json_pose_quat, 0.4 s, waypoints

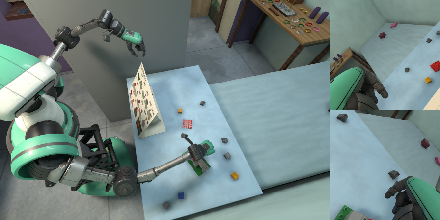R 673 -385 801, -1 0 -100, 99 13 -1, 49, tips 15 3 124, 15 90 126, 7 44 73, -10 41 64, -21 39 58. L 559 146 1151, 11 -4 -99, -86 50 -11, 14, tips 15 -27 124, 15 -67 125, 7 -43 74, -10 -40 66, -21 -39 60. Base. Camera 371 -541 1697, 23 48 -85, 88 -46 -3
{"right": {"position": [0.673, -0.385, 0.801], "rotation": [0.004, -0.660, -0.751, 0.001], "gripper": 0.049, "thumb": [0.015, 0.003, 0.124], "index": [0.015, 0.090, 0.126], "middle": [0.007, 0.044, 0.073], "ring": [-0.010, 0.041, 0.064], "little": [-0.021, 0.039, 0.058]}, "left": {"position": [0.559, 0.146, 1.151], "rotation": [0.037, -0.500, 0.864, -0.045], "gripper": 0.014, "thumb": [0.015, -0.027, 0.124], "index": [0.015, -0.067, 0.125], "middle": [0.007, -0.043, 0.074], "ring": [-0.010, -0.040, 0.066], "little": [-0.021, -0.039, 0.060]}, "base": [0.000, 0.000, 0.000]}

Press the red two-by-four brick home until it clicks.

{"right": {"position": [0.672, -0.385, 0.778], "rotation": [0.003, -0.661, -0.750, 0.002], "gripper": 0.050, "thumb": [0.015, 0.002, 0.124], "middle": [0.007, 0.043, 0.074], "ring": [-0.010, 0.040, 0.066], "little": [-0.021, 0.039, 0.059]}, "left": {"thumb": [0.015, -0.026, 0.124], "middle": [0.006, -0.044, 0.074], "ring": [-0.010, -0.041, 0.065], "little": [-0.021, -0.039, 0.059]}}
